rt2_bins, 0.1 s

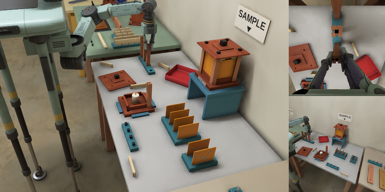R 679 134 153, 0 0 -100, 100 -1 0, 21. Base. Camera 204 -1265 859, 25 77 -59, 95 -30 2

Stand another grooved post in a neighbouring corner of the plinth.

0 128 128 131 128 128 128 232 128 128 128
